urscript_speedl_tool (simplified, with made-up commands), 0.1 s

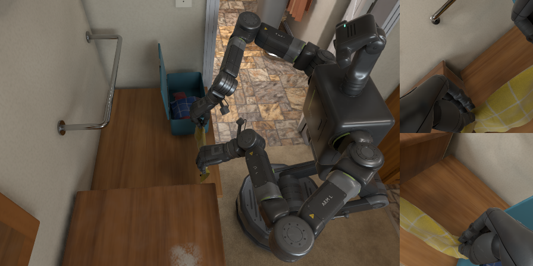R 35 850 682, 12 99 1, -99 12 -11, 0, tips 15 40 125, 21 52 126, 4 49 125, -12 47 121, -27 49 109. L 45 848 497, -21 98 1, 98 21 -1, 0, tips 14 -37 125, 22 -51 126, 3 -49 126, -13 -47 122, -28 -49 109. Base. Camera 1021, 3 80 60, 100 -3 0

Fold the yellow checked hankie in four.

right: speedl(in_tool([0.000, 0.000, 0.000, 0.00, 0.00, 0.00]), a=5)
right: rq_move(255)
right: set_thumb([0.000, 0.000, 0.000])
right: set_index([0.000, 0.000, 0.000])
right: set_middle([0.000, 0.000, 0.000])
right: set_ring([0.000, 0.000, 0.000])
right: set_little([0.000, 0.000, 0.000])
left: speedl(in_tool([0.000, 0.000, 0.000, 0.00, 0.00, 0.00]), a=5)
left: rq_move(255)
left: set_thumb([0.000, 0.000, 0.000])
left: set_index([0.000, 0.000, 0.000])
left: set_middle([0.000, 0.000, 0.000])
left: set_ring([0.000, 0.000, 0.000])
left: set_little([0.000, 0.000, 0.000])
set_base([0.000, 0.000, 0.00])
